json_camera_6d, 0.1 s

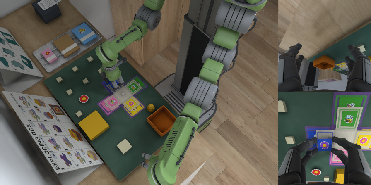R -125 -47 1345, 2 46 89, 67 66 -36, 37, tips 18 -26 147, 18 27 146, -18 26 146, -18 -27 146. L 88 275 1130, 6 6 100, -100 -7 7, 124, tips 18 70 147, 18 -70 147, -18 -70 147, -18 70 147. Base. Camera 2085, -3 -46 -89
{"right": {"position": [-0.125, -0.047, 1.345], "rotation": [0.746, -0.598, 0.293, 0.666, 0.656, -0.356], "gripper": 0.037, "thumb": [0.018, -0.026, 0.147], "index": [0.018, 0.027, 0.146], "middle": [-0.018, 0.026, 0.146], "ring": [-0.018, -0.027, 0.146]}, "left": {"position": [0.088, 0.275, 1.130], "rotation": [-0.074, 0.996, -0.052, -0.995, -0.071, 0.067], "gripper": 0.124, "thumb": [0.018, 0.070, 0.147], "index": [0.018, -0.070, 0.147], "middle": [-0.018, -0.070, 0.147], "ring": [-0.018, 0.070, 0.147]}, "base": [0.000, 0.000, 0.000]}

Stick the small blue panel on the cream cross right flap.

{"right": {"position": [-0.120, -0.044, 1.351], "rotation": [0.770, -0.578, 0.271, 0.637, 0.674, -0.373], "gripper": 0.022, "thumb": [0.018, -0.022, 0.146], "index": [0.018, 0.023, 0.146], "middle": [-0.018, 0.023, 0.145], "ring": [-0.018, -0.024, 0.146]}, "left": {"position": [0.087, 0.276, 1.130], "rotation": [-0.074, 0.996, -0.053, -0.995, -0.070, 0.068], "gripper": 0.124, "thumb": [0.018, 0.070, 0.147], "index": [0.018, -0.070, 0.147], "middle": [-0.018, -0.070, 0.147], "ring": [-0.018, 0.069, 0.147]}, "base": [0.000, 0.000, 0.000]}
